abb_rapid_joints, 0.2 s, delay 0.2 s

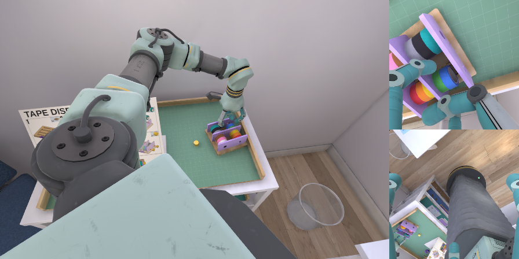R joints 160 56 -124 108 -98 135 2, 334 -333 543, -1 0 -100, -99 11 1, 142, tips 0 -82 147, 71 41 147, -71 41 147. L joints 80 54 -104 85 -119 82 80, 513 383 90, 0 3 -100, 35 94 3, 52, tips 0 -29 102, 32 -17 147, -33 -17 147. Torso joints 454. Base. Head 51 51. Camera 73 59 683, 39 49 -78, 78 -63 0
T_ROB_R: MoveAbsJ [160.2,56.1,-123.8,107.8,-98.4,134.9,2.1], vmax, fine, tool0;
T_ROB_R: g_MoveTo 142.1;
T_ROB_R: Set_thumb [0.0,-81.8,146.7];
T_ROB_R: Set_index [70.7,40.8,146.7];
T_ROB_R: Set_middle [-70.8,40.8,146.7];
T_ROB_L: MoveAbsJ [80.5,53.5,-103.6,85.4,-119.4,81.6,80.4], vmax, fine, tool0;
T_ROB_L: g_MoveTo 52.3;
T_ROB_L: Set_thumb [0.0,-28.7,101.8];
T_ROB_L: Set_index [32.1,-17.0,147.1];
T_ROB_L: Set_middle [-33.2,-17.2,147.3];
Set_torso [453.8];
Set_base [0.0,0.0,0.0];
Set_head [51.3,51.4];

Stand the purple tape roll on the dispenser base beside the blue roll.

T_ROB_R: MoveAbsJ [160.2,56.1,-123.8,107.7,-98.4,134.8,2.1], vmax, fine, tool0;
T_ROB_R: Set_index [70.7,40.8,146.8];
T_ROB_R: Set_middle [-70.7,40.8,146.8];
T_ROB_L: MoveAbsJ [84.2,67.1,-106.5,94.6,-117.6,84.0,60.1], vmax, fine, tool0;
T_ROB_L: g_MoveTo 53.4;
T_ROB_L: Set_thumb [0.0,-28.6,101.9];
T_ROB_L: Set_index [32.7,-18.6,147.1];
T_ROB_L: Set_middle [-33.0,-18.8,146.3];
Set_base [0.0,-0.1,0.0];
